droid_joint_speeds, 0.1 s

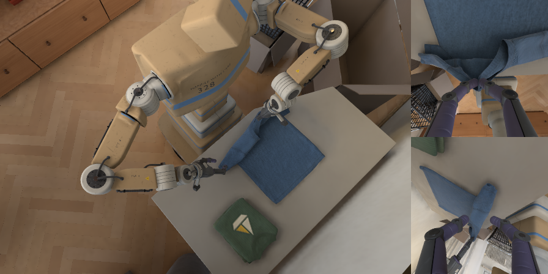R joints 100 70 -108 130 -39 6 -54, 336 -196 835, 15 65 -75, -88 -26 -40, 39, tips 0 -28 146, 0 28 147. L joints 113 6 -108 108 -67 24 -78, 295 90 830, -19 1 -98, 0 -100 -1, 0, tips 0 7 147, 0 -9 148. Torso joints 389. Base. Camera 464 -358 1941, -22 17 -96, 65 76 -2

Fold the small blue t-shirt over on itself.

[0.00, 0.00, 0.00, 0.00, 0.00, 0.00, 0.00, 0.69, 0.000, 0.000, 0.000, 0.000, 0.000, 0.000, -0.10, -0.02, 0.00, 0.07, 0.01, -0.01, 0.09, 1.00, 0.000, 0.000, 0.000, 0.000, 0.000, 0.000, 0.000, 0.000, 0.000, 0.00]
